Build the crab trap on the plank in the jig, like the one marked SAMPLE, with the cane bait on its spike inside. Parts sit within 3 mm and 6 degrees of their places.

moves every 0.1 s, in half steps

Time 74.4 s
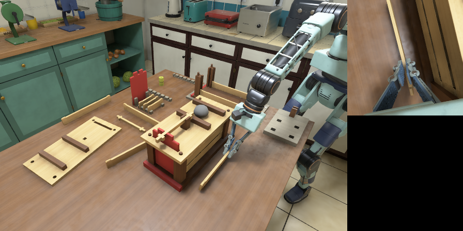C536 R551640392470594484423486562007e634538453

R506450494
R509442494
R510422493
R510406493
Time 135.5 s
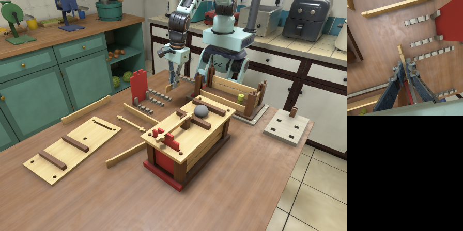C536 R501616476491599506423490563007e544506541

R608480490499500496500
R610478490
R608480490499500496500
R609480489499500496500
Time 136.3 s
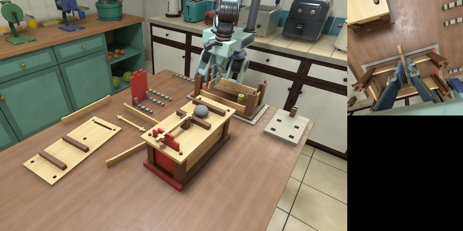C536 R548606471496600503423495563007e566494544

R609480489
R608480490497500497500
R609480489
R608480490499498496500
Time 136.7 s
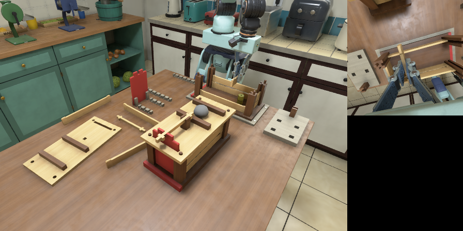C536 R572602468497600501422497563007e575492546

R605480490
R598486491
R571508492499500499500
R542528495
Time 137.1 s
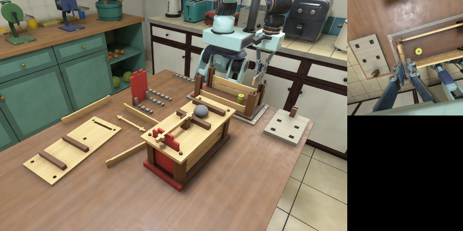C536 R593600466499600501422499562007e583493545

R517534497
R503528500
R500514500
hold
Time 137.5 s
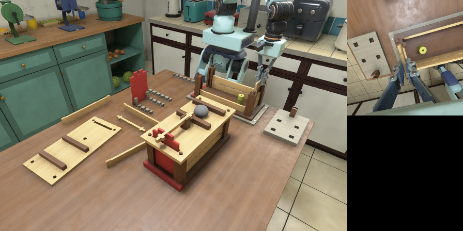C536 R595606466499600500422499563007e584495543

hold
R499506504
R499512504499502499500
R500514503
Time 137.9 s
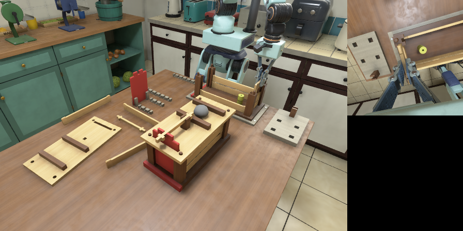C536 R595608466500600500423500563007e584495543

R499516501
R500520500
R500524500
R500530500
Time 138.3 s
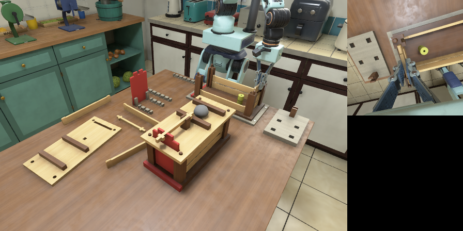C536 R595612467500600500423500563007e584496542

R500536500
R500532500
R500522500
R500510500
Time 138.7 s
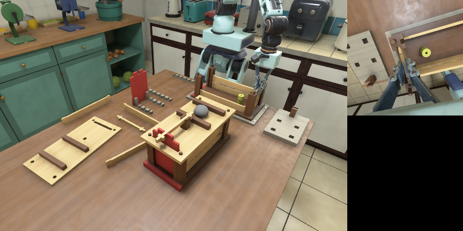C536 R595618467500600499423500563007e585499539

hold
hold
R500504500500500500514
hold
hold
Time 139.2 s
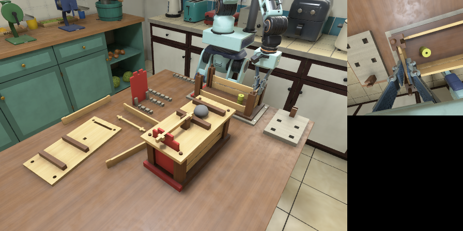C536 R595618467500600499423501563014e585499539

hold
hold
hold
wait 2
R500482500
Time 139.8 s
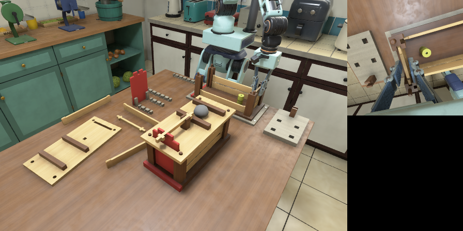C536 R595618467500600499423500563021e585499539

R501462501
R506442506500496500500
R511432511500488500509
R522444523500468500500
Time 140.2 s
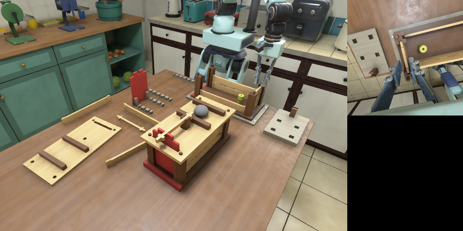C536 R597605468500600499418501557027e584494544

R533460534503450500500
R535476536503440500500
R531484532500438500500
R529488530500436500500
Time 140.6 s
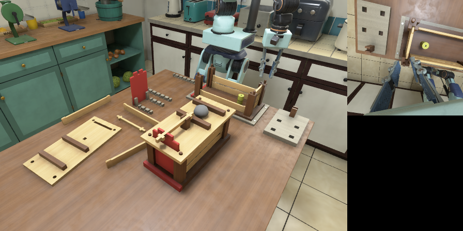C536 R604600476500600499401500515030e583488550

R529488530501436499500
R528488529501438499500
R527490527500438500500
R528490529500436500500
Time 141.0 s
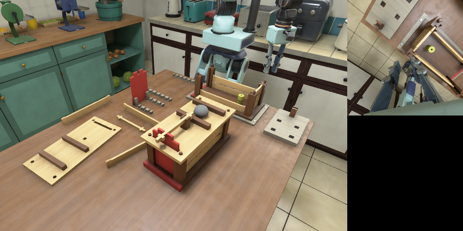C536 R610598482501600499406500467030e582485553

R529490530500438500500
R529488530500440500500
R531488532501442501500
R527490527501454501500
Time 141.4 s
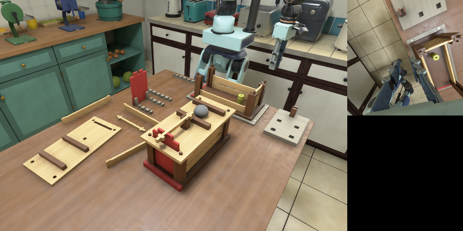C536 R617595489500600500429500429030e581483556

R521492521501470499500
R511496511501484499500
hold
hold
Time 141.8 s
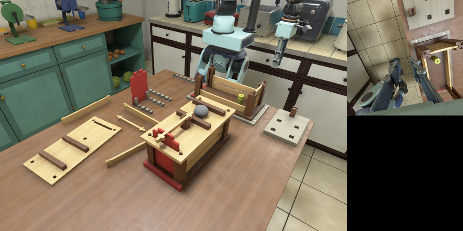C536 R619595491500600500437500422030e581482558

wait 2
B500499500
B500496500
B501493500
B501491500
